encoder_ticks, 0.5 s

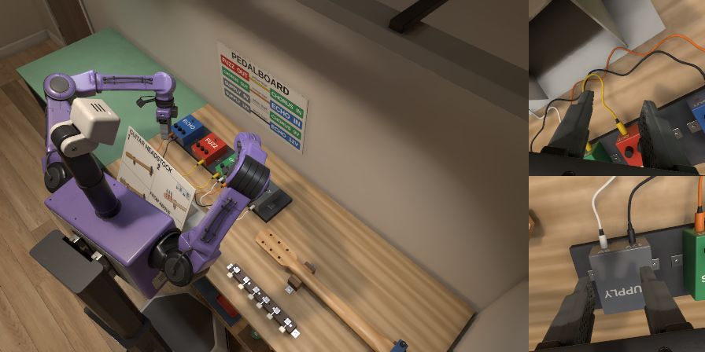R joints 139 14 30 102 -23 -59 69, 495 -130 1036, 1 0 -100, 19 98 1, 46. L joints 130 44 42 95 -20 -101 8, 480 263 1074, -27 -5 -96, 79 56 -25, 46. Torso joints 824. Base. Camera -171 -672 2214, 49 35 -80, 57 -82 -1
3626,2210,2388,3214,1785,1372,2836,46,3524,2552,2529,3125,1817,901,2135,46,824,0,0,2048

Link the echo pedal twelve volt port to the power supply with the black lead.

3658,2252,2389,3199,1811,1302,2822,50,3565,2491,2592,3175,2009,725,2030,50,824,0,0,2048
